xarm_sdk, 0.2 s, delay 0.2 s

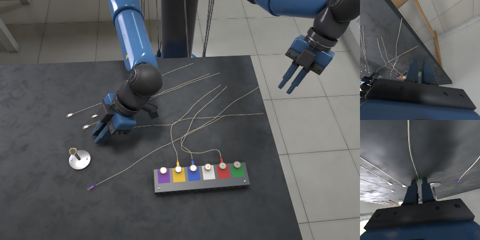R 613 -184 19, 30 -57 -77, 88 47 0, 15. L 476 306 114, 34 -26 -91, 59 81 -1, 14. Camera 916 14 691, -48 2 -88, -5 100 5
right.set_servo_cartesian([613.3, -183.8, 18.8, -179.9, 39.9, 118.1])
right.set_gripper_position(132)
left.set_servo_cartesian([476.2, 305.7, 114.3, -179.7, 25.1, 143.8])
left.set_gripper_position(128)

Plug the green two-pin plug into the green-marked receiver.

right.set_servo_cartesian([613.4, -183.7, 18.2, -179.9, 39.8, 118.1])
right.set_gripper_position(0)
left.set_servo_cartesian([475.9, 305.7, 114.4, -179.7, 25.2, 143.8])
